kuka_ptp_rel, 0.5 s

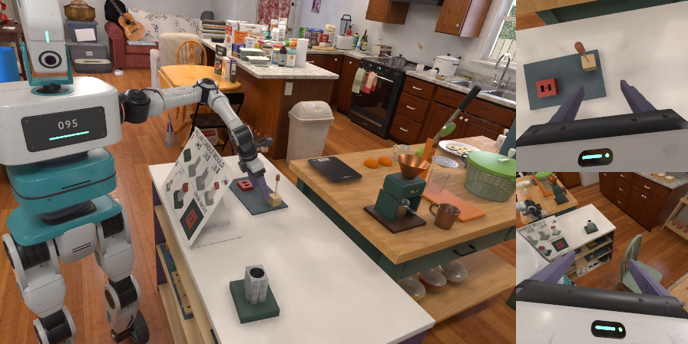R joints 80 117 -15 124 -29 86 7, 233 -282 510, 57 52 -64, 56 -81 -16, 128. L joints 69 98 -83 114 -116 77 93, 350 580 108, 13 36 -92, 95 -33 0, 88. Torso joints 403. Base. Camera 1098 -277 793, -59 66 -47, 70 71 10

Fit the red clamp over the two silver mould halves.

R: PTP_REL {A1 -0.16, A2 -0.07, A3 0.18, A4 -0.05, A5 -0.03, A6 0.01, A7 0.07}
L: PTP_REL {A1 -2.03, A2 18.45, A3 -9.91, A4 4.74, A5 -2.97, A6 -15.43, A7 -5.21}
